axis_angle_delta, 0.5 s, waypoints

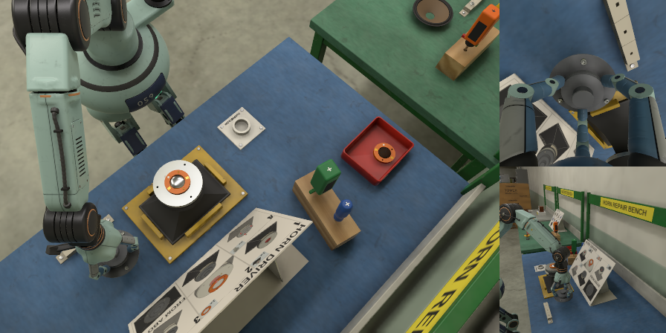R 409 -367 930, 1 0 -100, -47 88 -1, 62, tips 0 -39 146, 34 19 146, -35 19 146. Base. Camera 769 -290 1909, -27 29 -92, 71 70 1

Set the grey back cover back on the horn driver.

position: 0.0 2.6 11.0; gripper: 4.7; thumb: 0.0 1.6 -0.4; index: -2.2 -1.2 -0.8; middle: 2.2 -1.2 -0.7
base: 0.0 0.0 0.0
